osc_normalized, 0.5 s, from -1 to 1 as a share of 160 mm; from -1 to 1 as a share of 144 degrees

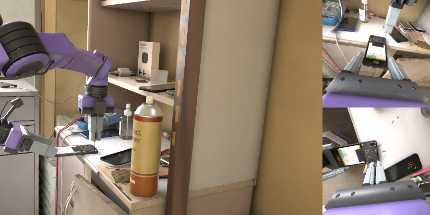R 583 17 53, 0 -1 -100, 100 -3 0, 7. L 459 53 17, 91 -5 -41, -5 -100 0, 72. Camera 237 -937 350, 50 84 -19, 86 -50 7

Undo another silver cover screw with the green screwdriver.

[0.001, -0.002, 0.000, 0.001, 0.002, -0.003, 0.99, 0.000, 0.000, 0.000, 0.000, 0.000, 0.000, -0.47]
